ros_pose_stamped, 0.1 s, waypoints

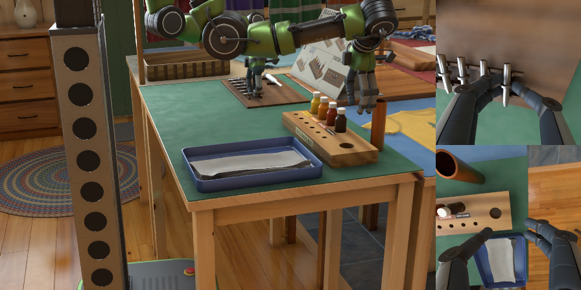R 570 -265 967, 0 0 -100, 11 -99 0, 53, tips 0 -35 145, 12 34 147, -12 34 146. L 426 369 831, -2 21 -98, 11 -97 -21, 11, tips 0 14 145, 12 -15 146, -12 -14 146. Base. Camera 74 -1561 1389, 10 93 -36, 99 -12 -3
right_pose: {position: {x: 0.5702, y: -0.2650, z: 0.9671}, orientation: {x: 0.999, y: 0.054, z: -0.001, w: 0.001}}
right_gripper: {position: 0.0527}
right_thumb: {thumb_x: 0.0000, thumb_y: -0.0354, thumb_z: 0.1451}
right_index: {index_x: 0.0115, index_y: 0.0345, index_z: 0.1465}
right_middle: {middle_x: -0.0115, middle_y: 0.0344, middle_z: 0.1462}
left_pose: {position: {x: 0.4256, y: 0.3687, z: 0.8307}, orientation: {x: -0.993, y: -0.054, z: 0.006, w: 0.105}}
left_gripper: {position: 0.0112}
left_thumb: {thumb_x: 0.0000, thumb_y: 0.0135, thumb_z: 0.1446}
left_index: {index_x: 0.0115, index_y: -0.0153, index_z: 0.1461}
left_middle: {middle_x: -0.0115, middle_y: -0.0143, middle_z: 0.1465}
base: {forward: 0.0000, left: 0.0000, turn_left: 0.000}

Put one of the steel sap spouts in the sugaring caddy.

right_pose: {position: {x: 0.5702, y: -0.2650, z: 0.9672}, orientation: {x: 0.999, y: 0.054, z: -0.001, w: 0.001}}
right_gripper: {position: 0.0533}
right_index: {index_x: 0.0115, index_y: 0.0348, index_z: 0.1466}
right_middle: {middle_x: -0.0115, middle_y: 0.0338, middle_z: 0.1463}
left_pose: {position: {x: 0.4258, y: 0.3692, z: 0.8314}, orientation: {x: -0.993, y: -0.052, z: 0.006, w: 0.108}}
left_gripper: {position: 0.0000}
left_thumb: {thumb_x: 0.0000, thumb_y: -0.0003, thumb_z: 0.1384}
left_index: {index_x: 0.0115, index_y: -0.0041, index_z: 0.1423}
left_middle: {middle_x: -0.0115, middle_y: -0.0008, middle_z: 0.1419}
base: {forward: -0.0005, left: -0.0001, turn_left: 0.000}
